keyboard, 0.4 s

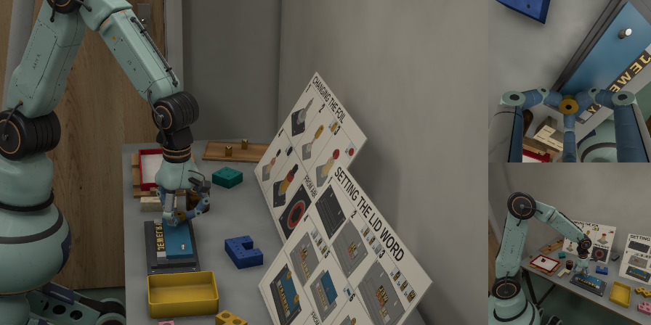R -130 859 1549, 0 100 1, -98 1 -22, 22, tips 0 -21 132, 16 8 131, -16 9 132. Base. Camera 901, 1 42 91, 100 -1 0

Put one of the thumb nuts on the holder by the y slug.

> a1 w1 e32 x15 middle 0 -1 0
